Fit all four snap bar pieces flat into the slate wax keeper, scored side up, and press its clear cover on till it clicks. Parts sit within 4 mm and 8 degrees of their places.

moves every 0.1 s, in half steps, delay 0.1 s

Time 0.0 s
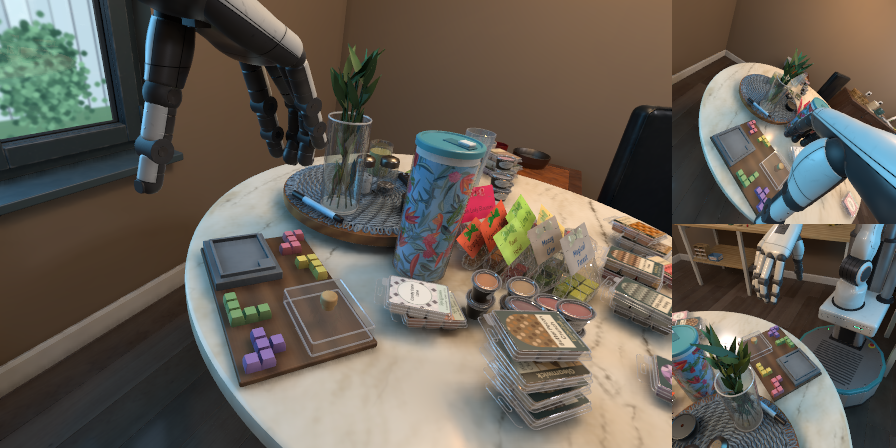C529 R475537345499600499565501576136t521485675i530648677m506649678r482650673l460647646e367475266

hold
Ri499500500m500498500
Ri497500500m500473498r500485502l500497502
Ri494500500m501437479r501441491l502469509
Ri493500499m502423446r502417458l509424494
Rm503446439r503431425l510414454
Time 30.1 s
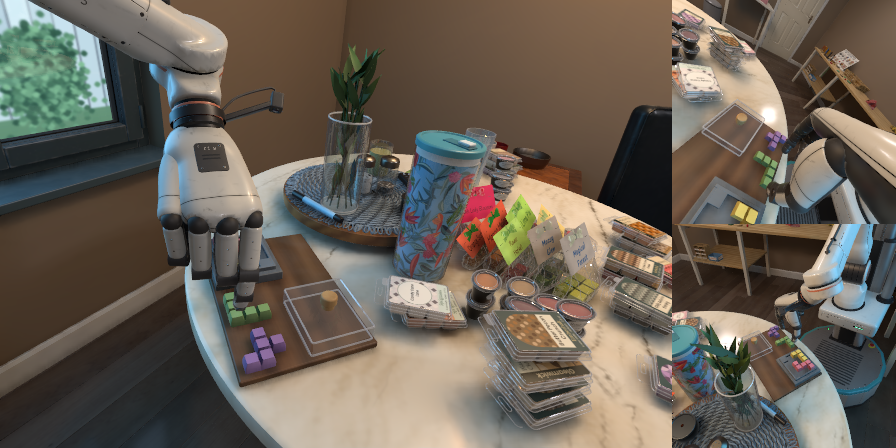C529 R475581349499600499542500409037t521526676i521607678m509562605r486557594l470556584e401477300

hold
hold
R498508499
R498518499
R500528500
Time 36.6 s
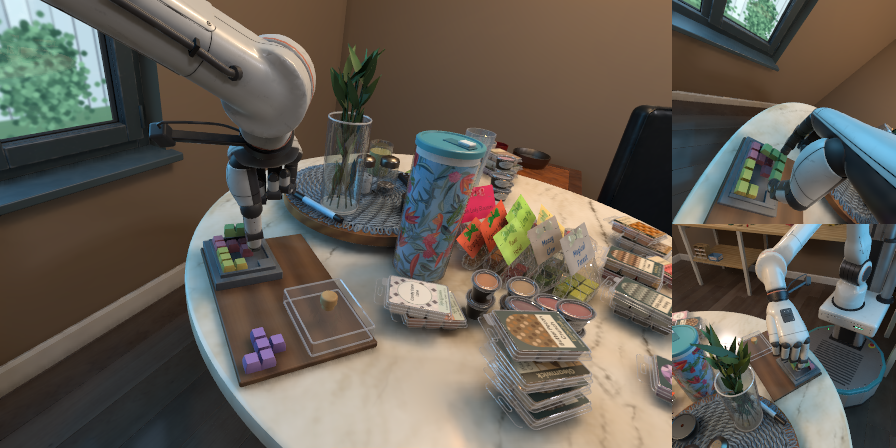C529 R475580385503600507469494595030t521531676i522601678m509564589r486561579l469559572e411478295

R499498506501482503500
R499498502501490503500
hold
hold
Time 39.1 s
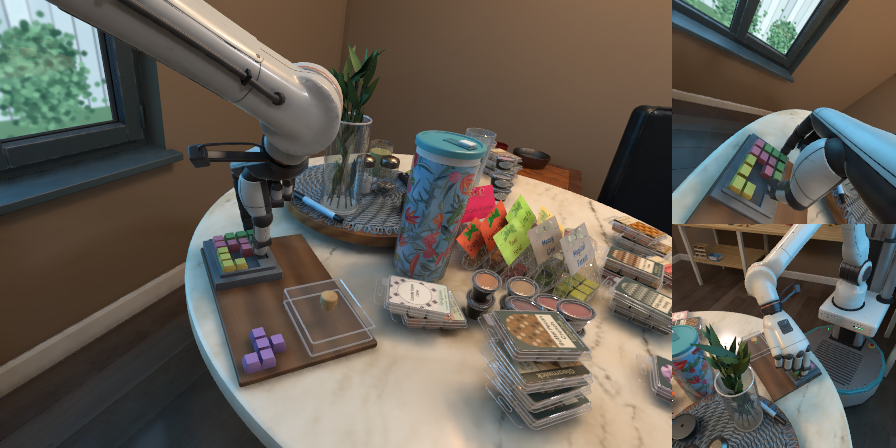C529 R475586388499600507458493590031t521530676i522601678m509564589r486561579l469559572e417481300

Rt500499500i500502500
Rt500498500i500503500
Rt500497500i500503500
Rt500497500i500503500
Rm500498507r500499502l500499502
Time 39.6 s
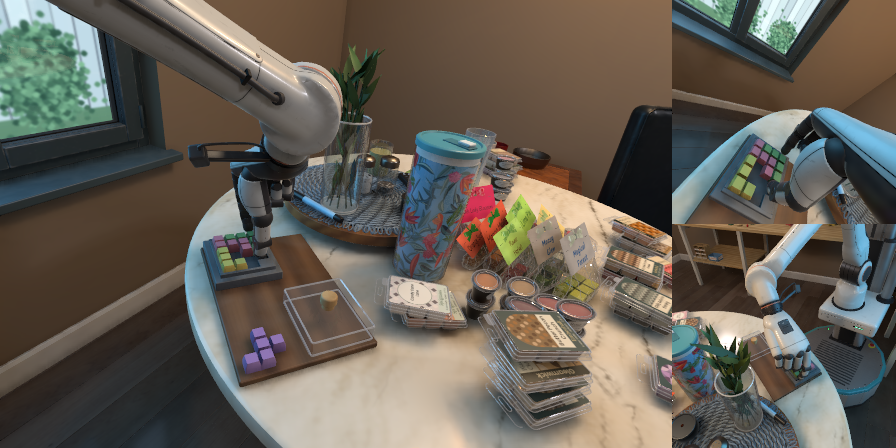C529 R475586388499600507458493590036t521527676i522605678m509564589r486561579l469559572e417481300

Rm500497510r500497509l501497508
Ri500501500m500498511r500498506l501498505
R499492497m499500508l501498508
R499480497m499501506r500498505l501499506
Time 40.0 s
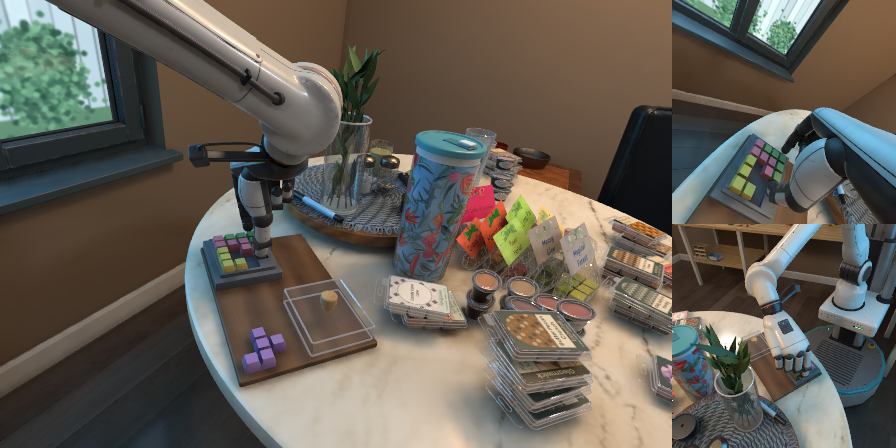C529 R475586388499600507458493590036t521526676i522606678m509561601r486559586l469556579e417481300

R501472487r500497505
R507470470m500500502r500498504
R513478447497500501500r500500503
R518490425496500500500
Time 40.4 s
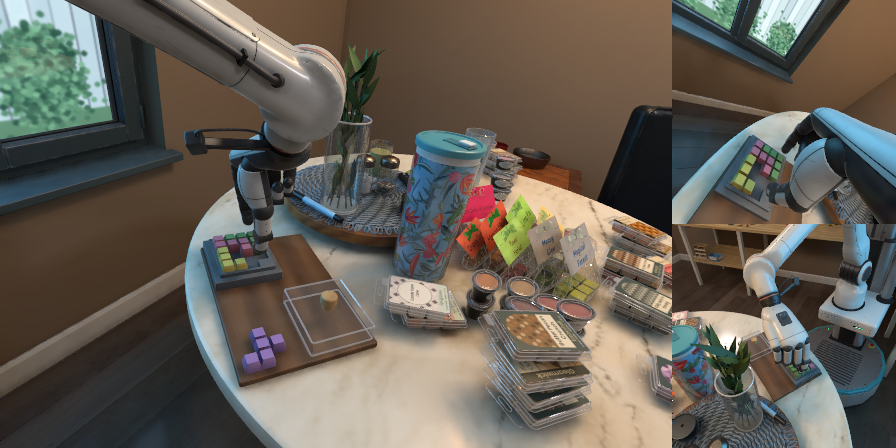C529 R476580381500600507458494590037t521526676i522607678m509562605r486556592l470555584e415480296

R522498411496500500500r500501502
R522500405496500500500
R524500406493500501500
R524500406
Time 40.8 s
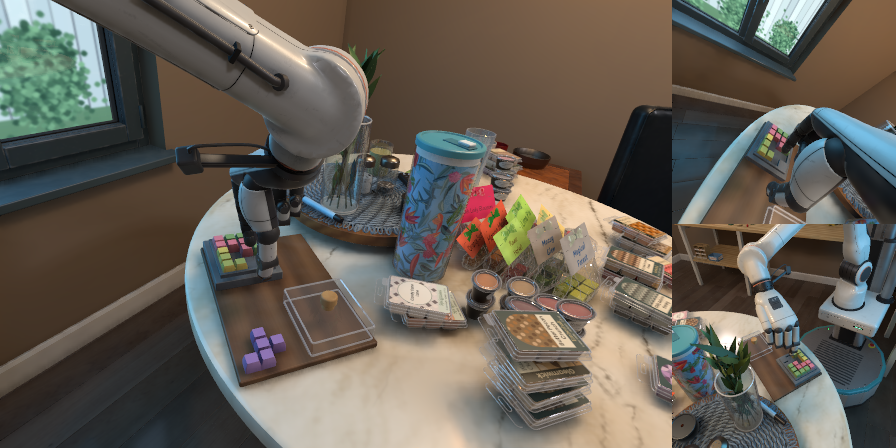C529 R482580359500600504458496591037t521526676i522607678m509562605r486557594l470556584e413478290

R523500408493498501500
R521500413493498501500
R519500423493500501500
R516500435494500499500
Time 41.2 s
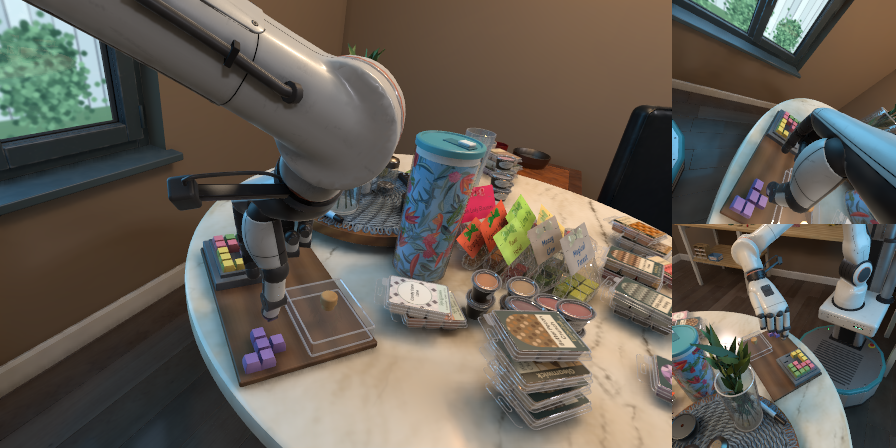C529 R486580341500600502458498591037t521526676i522607678m509562605r486557594l470556584e413477286

R512500448494500499500
R508500462
R506500476
R502500490
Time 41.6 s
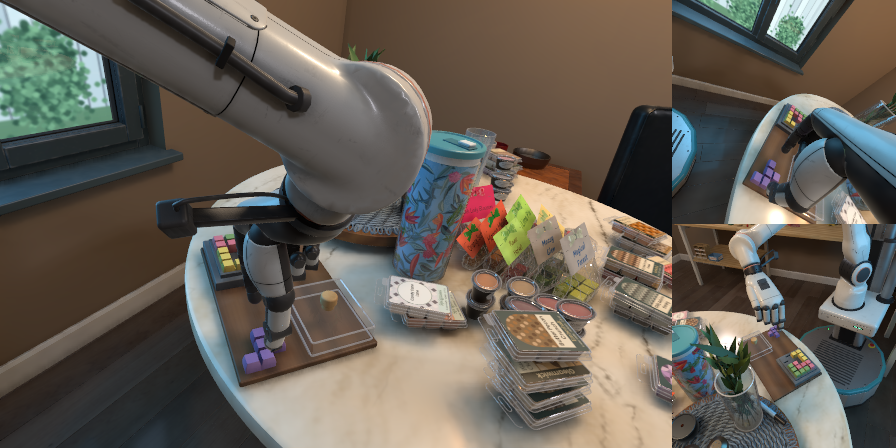C529 R487580334500600500458500591037t521526676i522607678m509562605r486557594l470556584e413477284

hold
hold
hold
hold
R498510499t500499500i500501500
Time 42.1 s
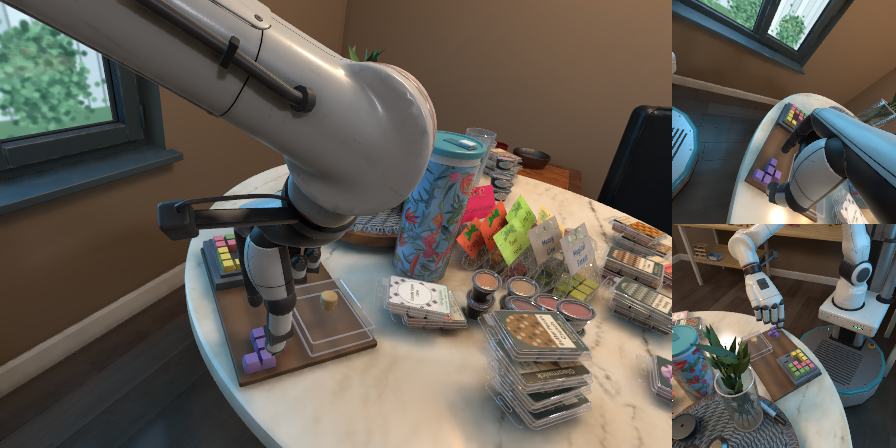C529 R488580334500600499458500591037t521526676i522607678m509562605r486557594l470556584e413477284

R497520501
R496528500
R497530501502500501500
R498528499
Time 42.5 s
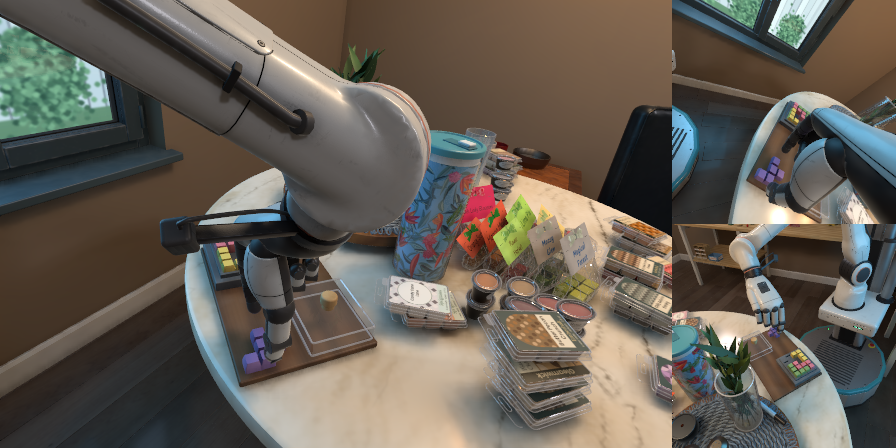C529 R487585334499600499458500591038t521525676i522608678m509562605r486557594l470556584e415478284

R498522499
R498516499
R498510499
R498504499
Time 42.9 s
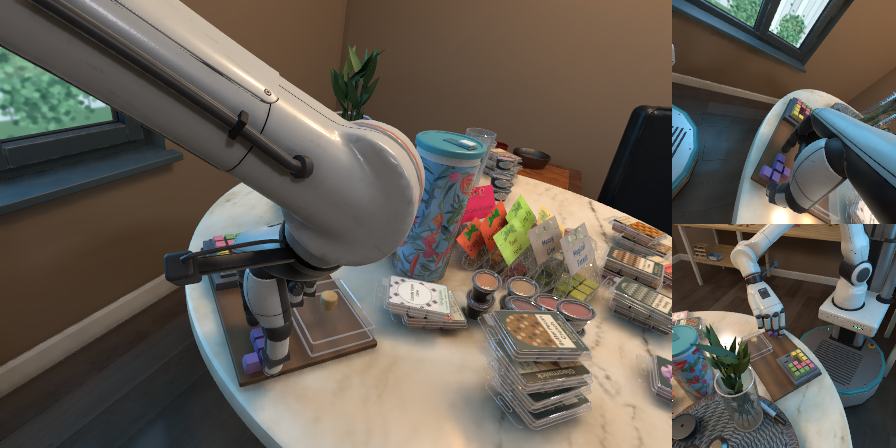C529 R487590334499600500458500591038t521525676i522608678m509562605r486557594l470556584e417478285

R500500500
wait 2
Rt500503500i500497500
Rt500506500i500495500
Ri500495500
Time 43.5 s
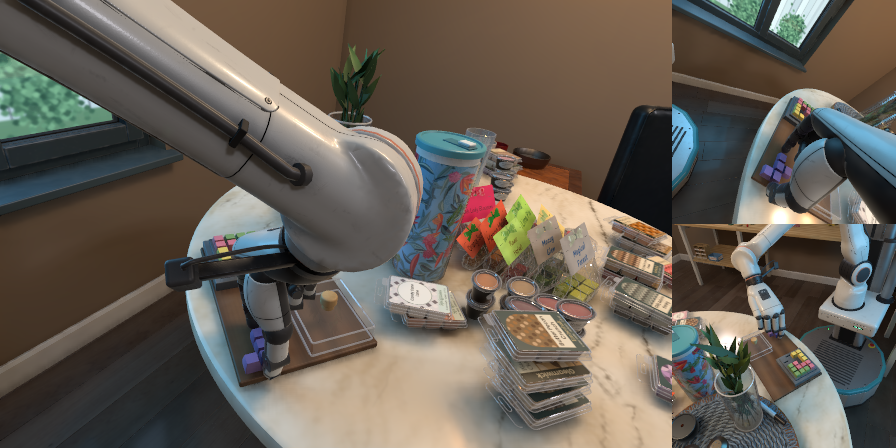C529 R487590334499600500458500591036t521527676i522606678m509562605r486557594l470556584e417478285

Rt500505500i499495500
Rt500504500i499495500
Rt500501500i500497500
Rt501507499i501492498m500500497r500501497l500500498
Rt501513498i502486497m500500495r500500496l501500496
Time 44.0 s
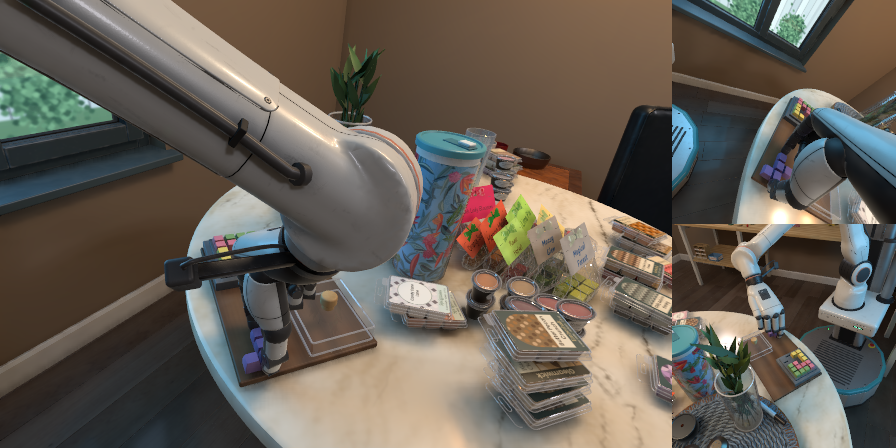C529 R487590334499600500458499591030t521531677i521602678m509562604r486557593l470556584e417478285

Rt501515497i502486497r500500496l501501496
Rt501516497i501486497m500500495r500500496l501501496
R498498499i501485497m500500496r500500496l501501496
R498490499m500500496r500501496
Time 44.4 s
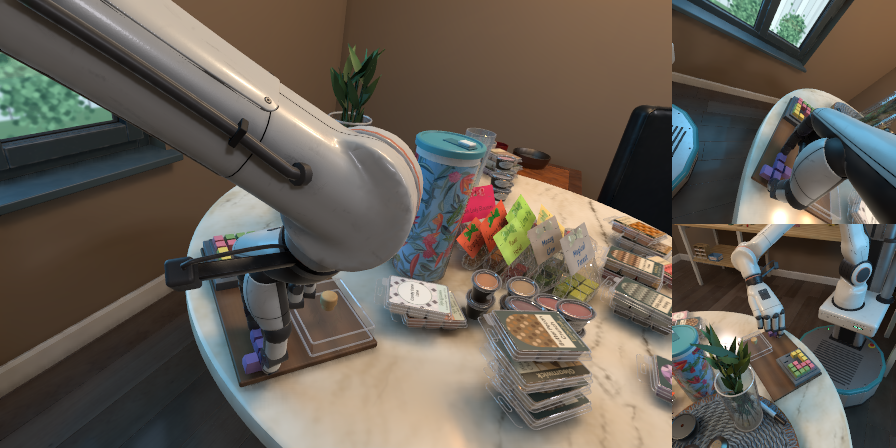C529 R487590334499600500458500591028t521532677i521601678m509562598r486557587l470557578e417478285

R498480499m500500496r500501496l500501497
R500466500m500500496r499501496l500501497
R499458502500504500500m500500496r499501496l500501497
R495458515498516499500m500501496l500501497
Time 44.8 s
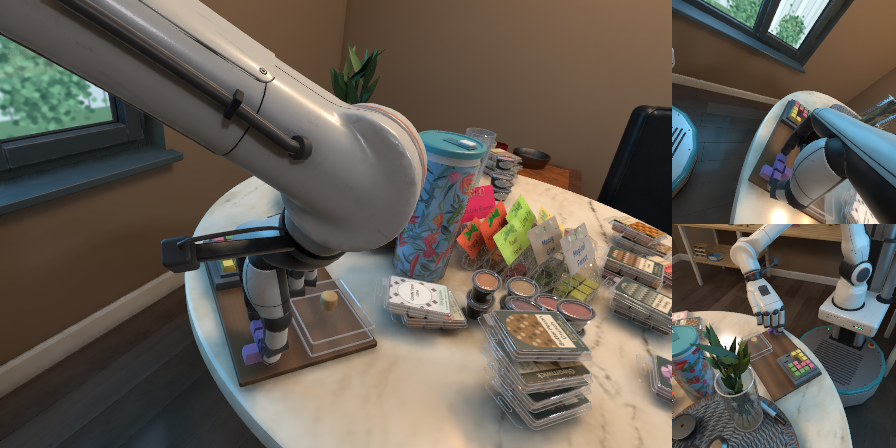C529 R487583335499600500460500592028t521532677i521601678m509562592r486558582l470558574e414477284

R489464530496530498500r500502498
R486476542496544498500
R484488550498552499500m500501499r500502499l500501499
R482496555498556499500
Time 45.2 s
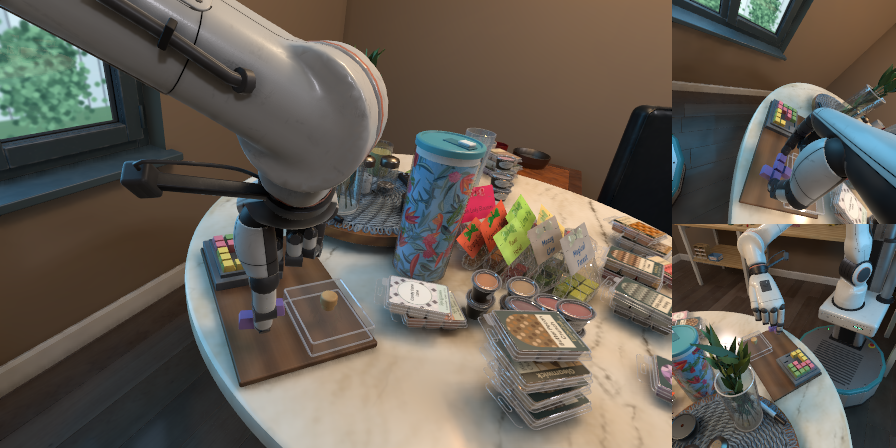C529 R484579344498600496493504600029t521532677i521601678m509563590r486560580l469559572e404474283

R482498555496556498500
R483496554497556497500
R486496553499552497500
R485496548499548497500
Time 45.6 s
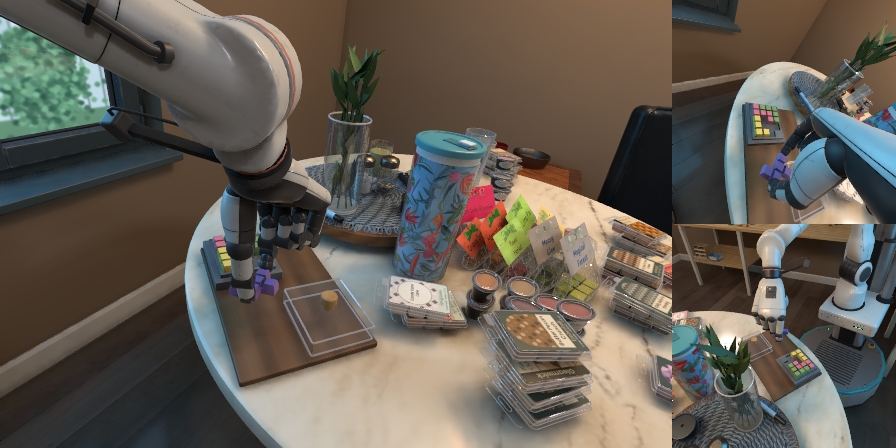C529 R482579355496600493529508595029t521532677i521601678m509564589r486560580l469560572e395473282

R488498543498544499500
R488496543500542500500
R489498541500540500500
R488498538498538499500
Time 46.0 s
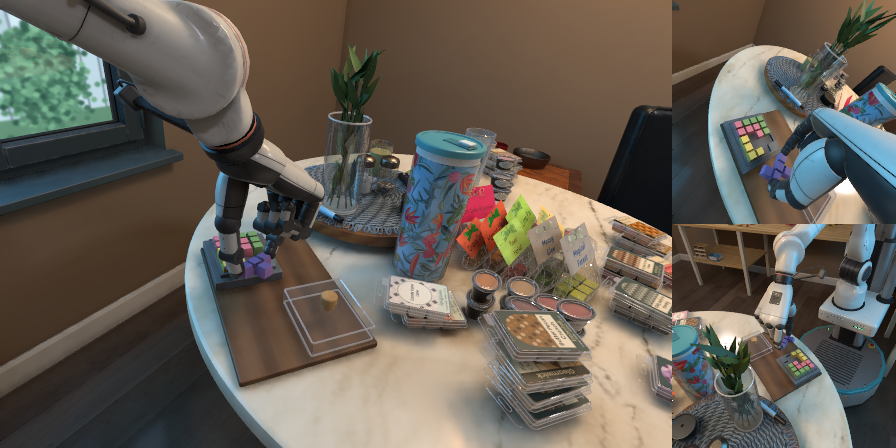C529 R479579364492599493561511578029t521532677i521601678m509564589r486560580l469560572e392473281

R488496538498538499500
R489496539500538500500
R489498539499538502500
R489500535499536502500t499516497r499501499
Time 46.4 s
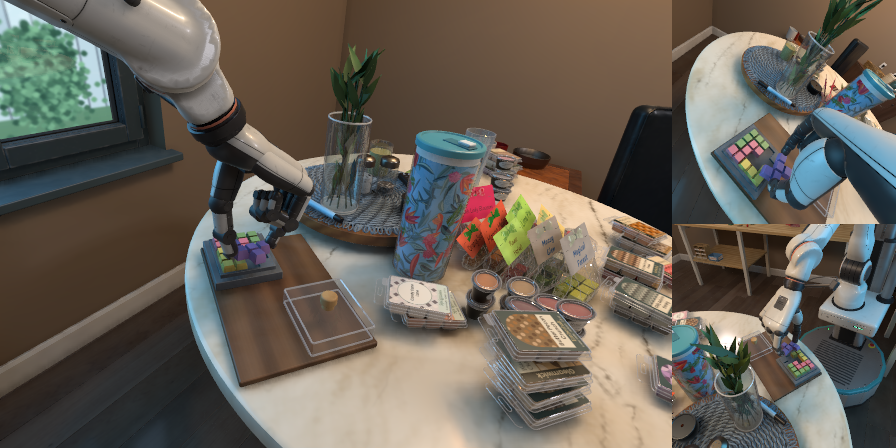C529 R477578372489599494579513560029t521532677i521601678m509564589r486560580l469560572e392473284

R491500531499532502500
R494496524500524500500
R495498515500518500500
R497498507
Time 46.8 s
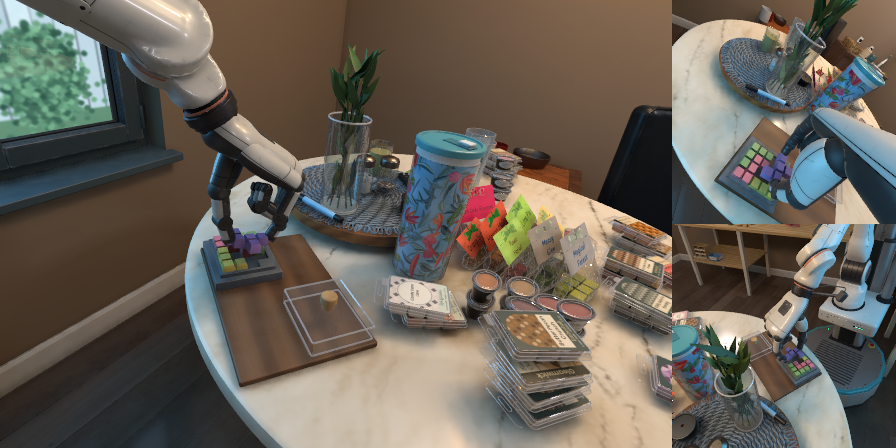C529 R475578377487599496589513543029t519532677i521601678m509564589r485561579l469560572e394473287

R499498502500502500500t502515497
hold
hold
R499506497
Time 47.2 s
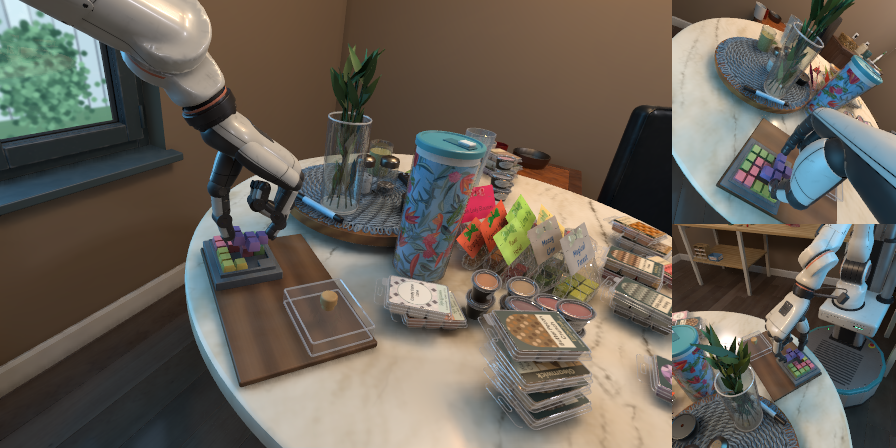C529 R475578378487599496590513542029t520532677i521601678m509564589r485561579l469560572e394473287

R500512496499502497500
R500514496499504497500
R499514497
R499514497501502498500
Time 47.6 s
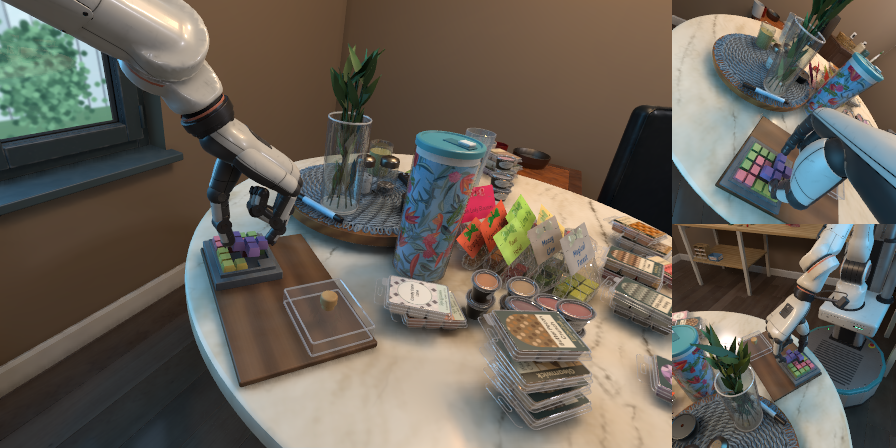C529 R475581377488599496591513541029t520532677i521601678m509564589r485561579l469560572e395473288

R499512497
R499510497
R501508498
R501506498
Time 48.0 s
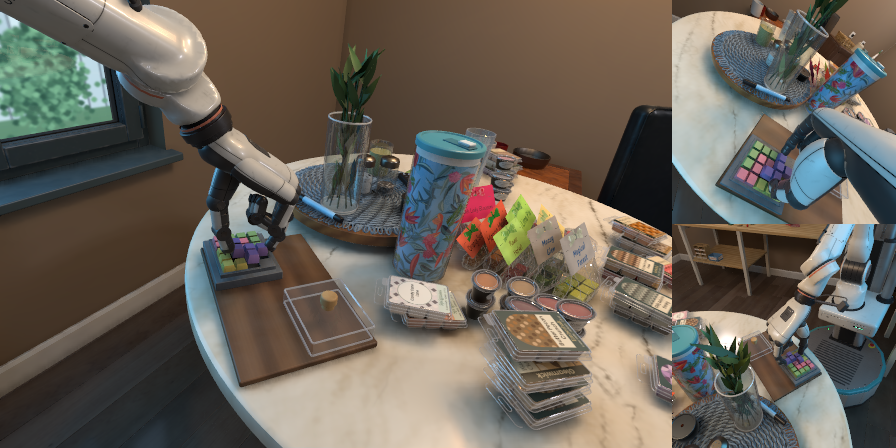C529 R475584377489599496591512540029t520532677i521601678m509564589r485561579l469560572e395474288

hold
R498500499
hold
hold
R501500498
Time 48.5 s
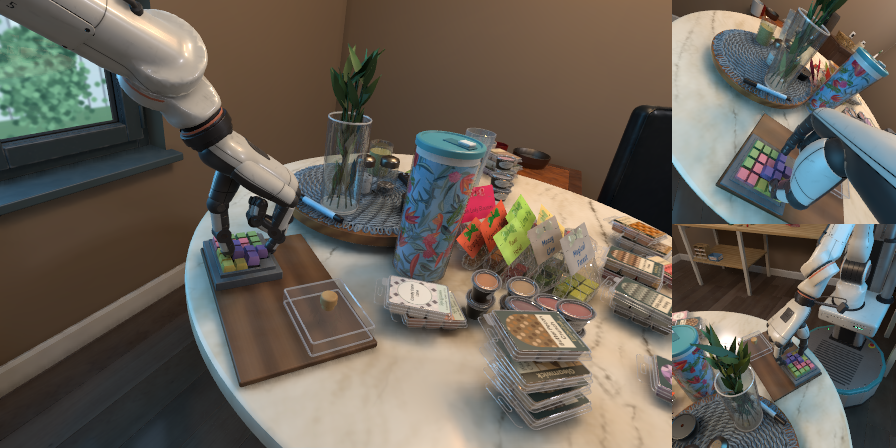C529 R475585377489599496591512540029t520532677i521601678m509564589r485561579l469560572e395474289

Rt502512498i502489498
Rt501504499i501496499
R499500497500500500500t500499500i500501500
Rt500499500
Rt500498500i500501500
R500500500t500497500i500503500
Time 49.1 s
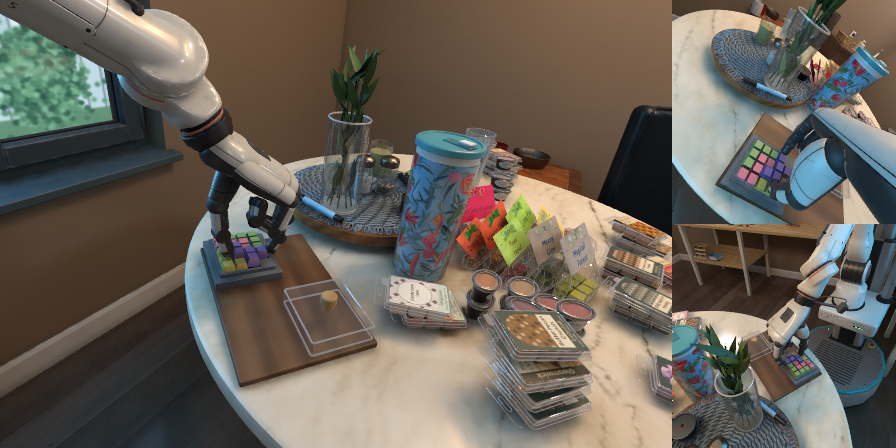C529 R475585377489599496591512540031t520531676i521602678m509564589r485561579l469560572e395474289

Rt500495500i500504500
Rt500495500
Rt500495500
Rr501500500l499500500
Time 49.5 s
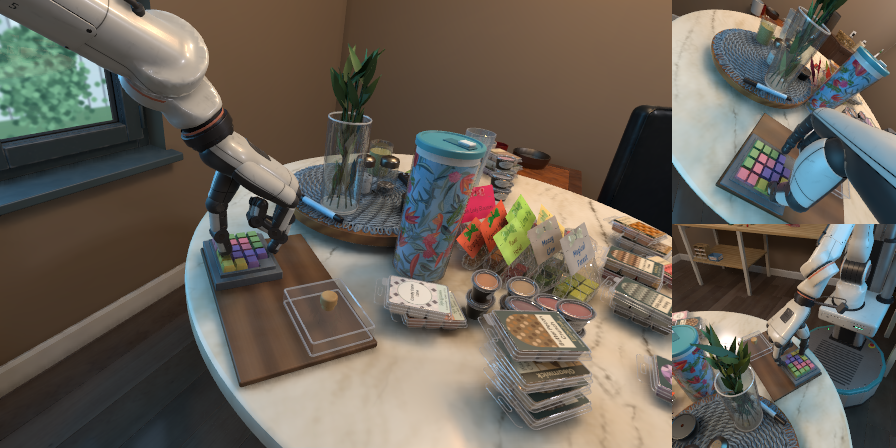C529 R475585377489599496591512540037t520526676i521606678m509564589r485561579l469560572e395474289

R499496497t500499500m500499503r501499502l500499502
R499486497t501501500m500499508r501498506l500498505
R502474496m500498510r500498505l501497508
R510464491501494498500m500499510r499498509l501499504
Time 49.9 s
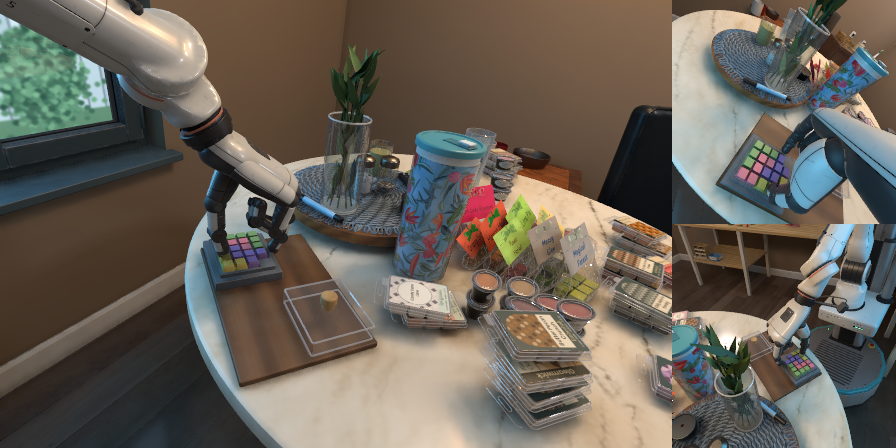C529 R475583377489599496591512540038t521525676i521606678m509562595r487559584l468558575e394473288

R521462481501486498500m500500508l502497505
R536474468501476498500t500501500r500499507l502498504
R550490456502468496500r500500503
R554498452502466495500m500500501r500500502l500500502
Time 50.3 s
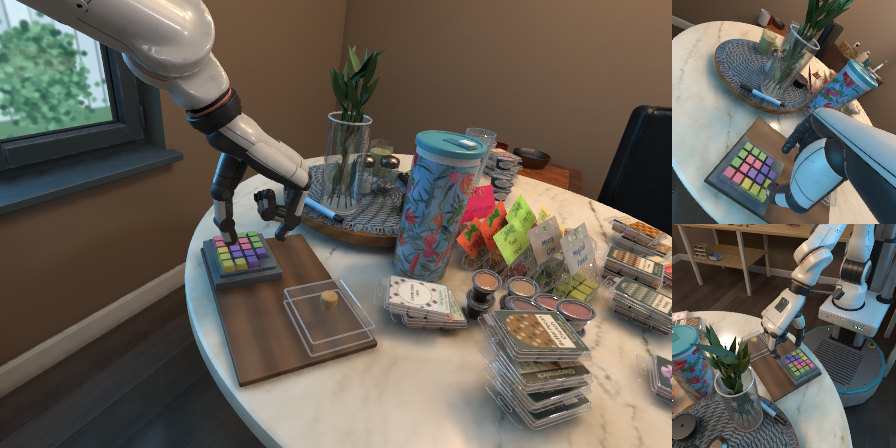C529 R481577372491599495585510552037t521525676i521606678m509562604r486557592l470555582e394473284

R551498453502468495500r500500501l500501502
R549498454502470495500
R549500454504470495500
R548500456503470497500
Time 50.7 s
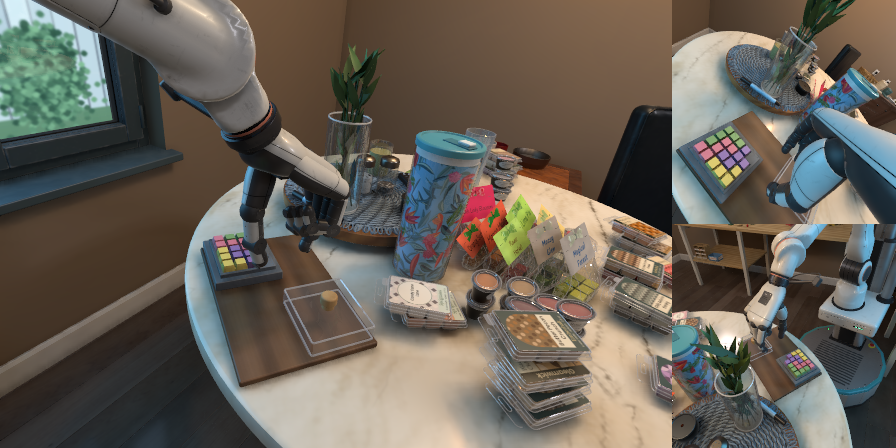C529 R494577361496600496567506574037t521526676i521606678m509562605r486557594l470556584e396473284

R550500456503468497500
R546500459503470497500
R544500460503472497500
R534498467503478497500
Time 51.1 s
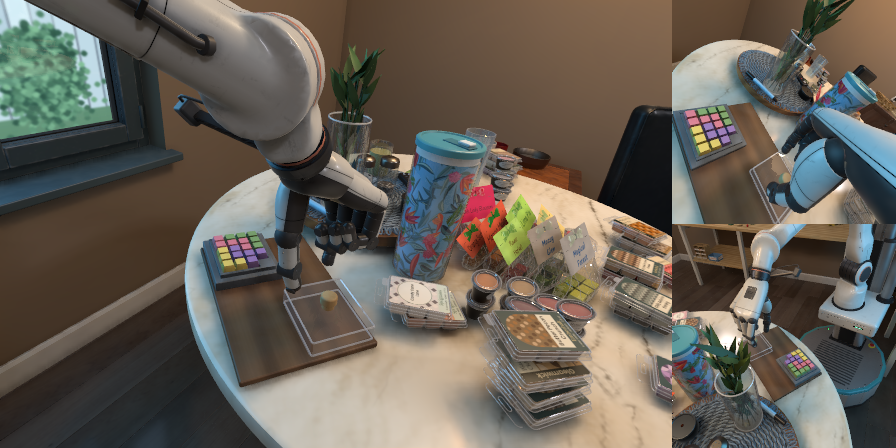C529 R504577353499600499549502587037t521526676i521606678m509562605r486557594l470556584e404475285

R523500477501484498500
R512498488501492498500
R504500495
hold
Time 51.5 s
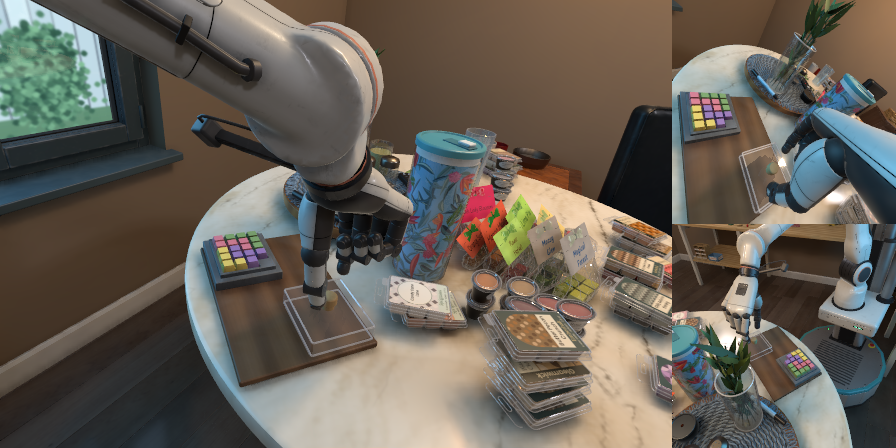C529 R508577350500600500542500591037t521526676i521606678m509562605r486557594l470556584e407475285

hold
R497506501t500502500i500498500
R497514503t500505500i500496500
R497522503500498500500i500496500
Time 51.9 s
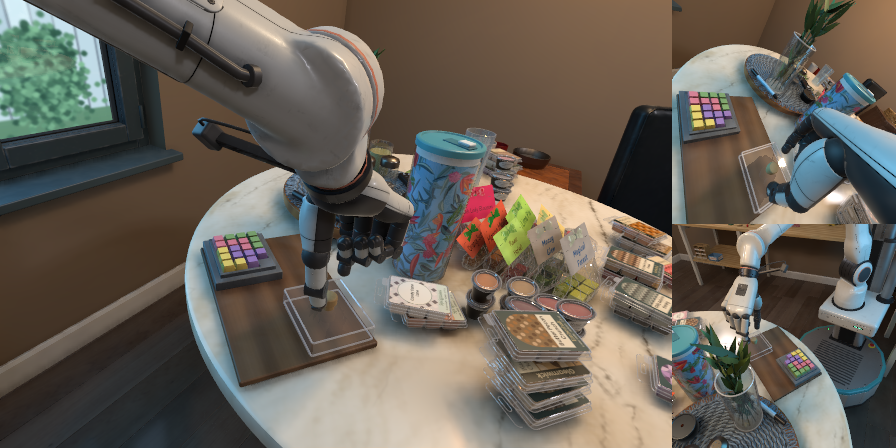C529 R508579350500600500542500591033t521529676i521604678m509562605r486557594l470556584e408476285

R497524501t500505500i500496500
R498522499502500501500t500504500i500496500
R498516499i500496500
R498512499t501503500i500496500
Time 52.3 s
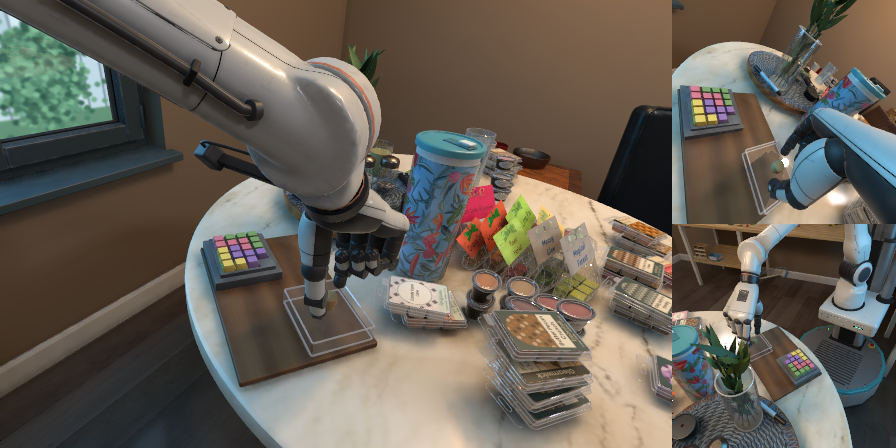C529 R507583350499600500542500591026t521533676i522600678m509562605r486557594l470556584e410476286

R498508499
Rt500501500
Rt500502500i500497500
Rt500508499i500492499m500500497r500500497l500500497
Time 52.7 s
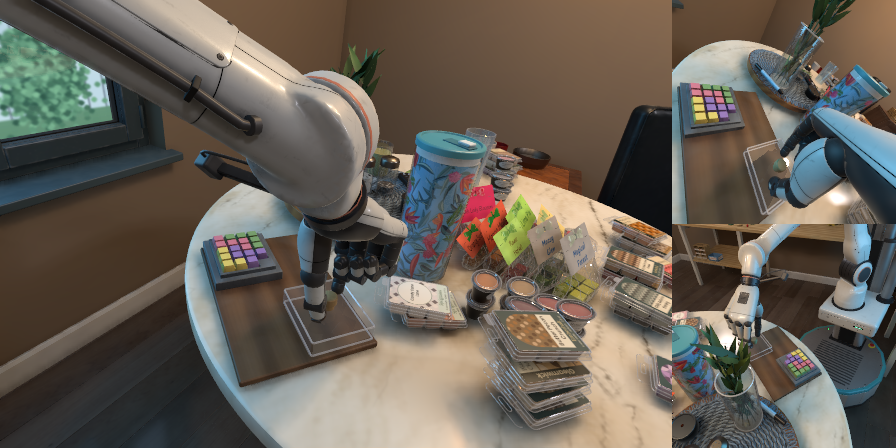C529 R507585350499600500542500591023t521535676i522598678m509562605r486557594l470556584e410476286

Rt500501500i500498500m500500501r500499500l501500500
Rt500500501i500499500r500500501l500500501
Rt500502501i500497501
Rt500504500i499496500
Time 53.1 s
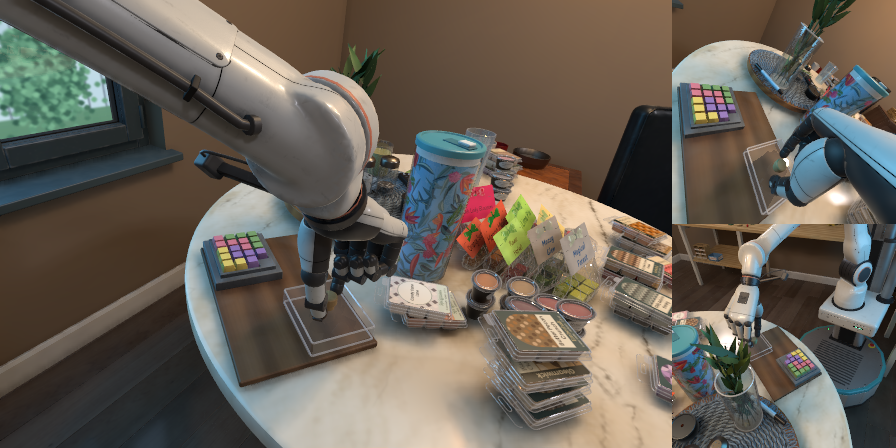C529 R507585350499600500542500591017t522539677i522593678m509561606r486557594l469556585e410476286

Rt500506500i500495500
Rt500506500i500494500
hold
Rt499505500i500494500
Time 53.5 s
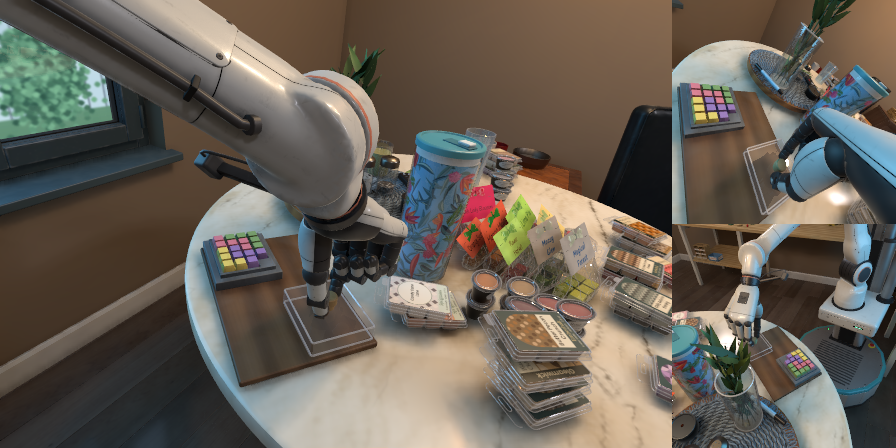C529 R507585350499600500542500591008t522545677i522588679m509562606r486557594l469556585e410476286

Rt500505500i500499500
Rt500504499i501495499m500500499
Rt501509497i502489497m500500496r500500497l501500497
R500500500t501514495i502484494m500499495r500500496l501501496
Rt501515495i502484494m500500495r500500496
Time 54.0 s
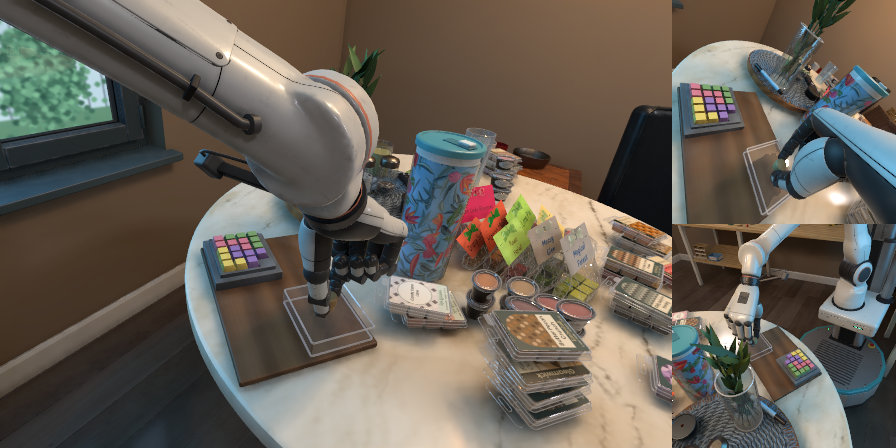C529 R507585350499600500542500591006t522547677i522586679m509562603r486557592l470556583e410476286

Rt501516495i502484495m500500495r500500496l501501496
Rm500500495r500500496
R498496499m500500496r500500496l501501497
R498490499m500500496r500501496l500501497
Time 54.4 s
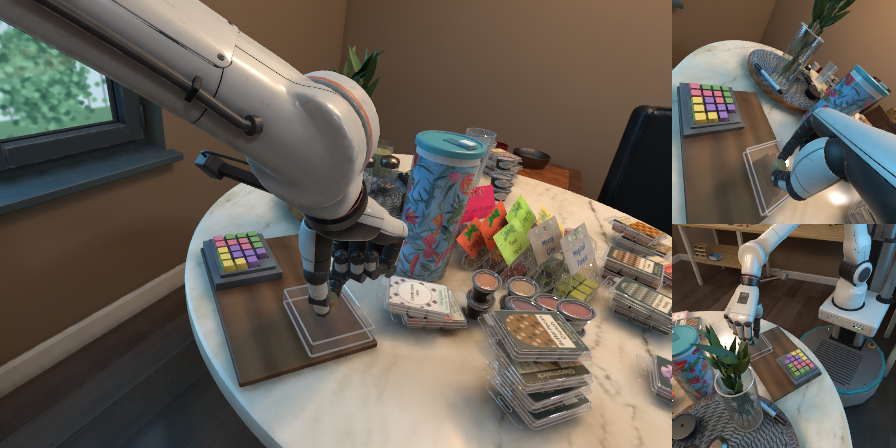C529 R507585350499600500542500591005t521547676i522585678m509562597r486557587l470557578e410476286

R498480499m500500496r500501496l500501497
R498464499m500500496r499501496l500501497
R494456504m500500496r499501496l500501497
R478458516
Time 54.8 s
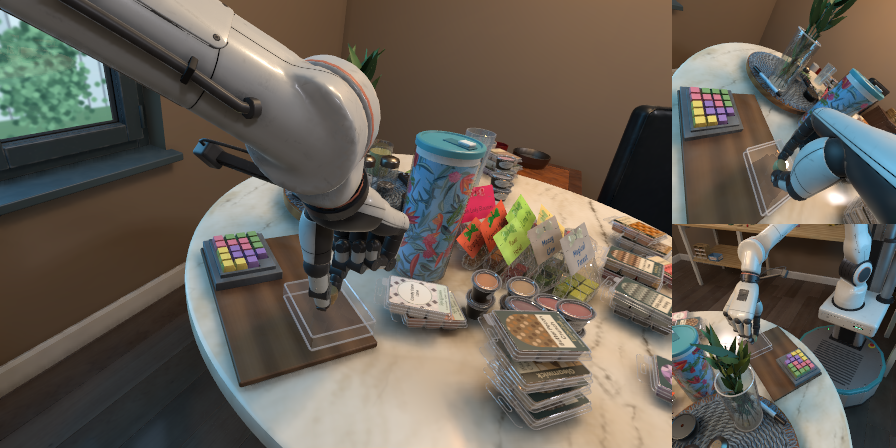C529 R507579351500600501542500591005t521547676i522585678m509562592r486558582l470559574e408475285

R455468533t502516496m500501497r500502498l500501498
R438482547
R427492557
R421498561m500501500r499502499
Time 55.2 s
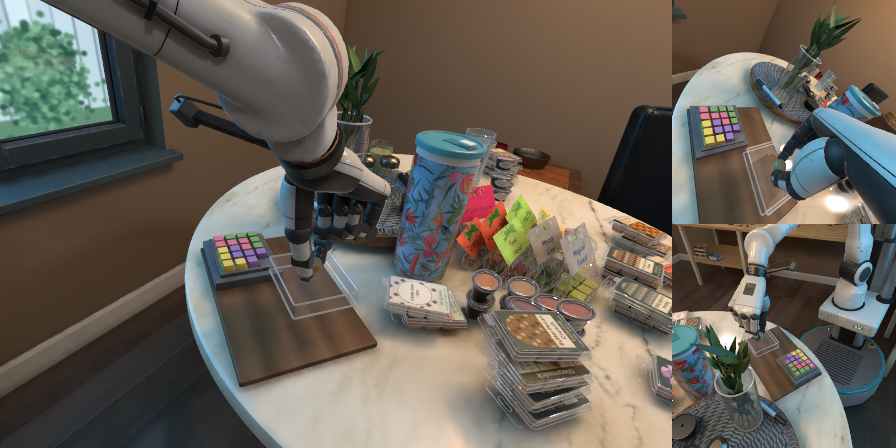C529 R495574361500600500542500591006t522547677i522585678m510563589r486560580l469560572e399474284

R421498561
R427498557
R434496550
R444498543
